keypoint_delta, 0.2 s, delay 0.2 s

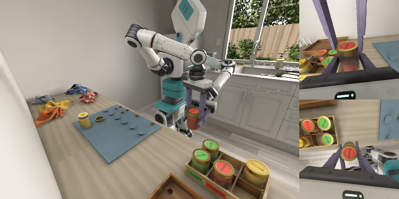R 201 346 590, 1 100 1, -50 0 87, 68. L 184 399 574, -64 27 -72, -75 -1 66, 69. Base. Camera 1419, -3 42 91, 100 7 0

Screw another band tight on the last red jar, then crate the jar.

R500499501496499504502500491 L500500500477500520523501479 B500500500
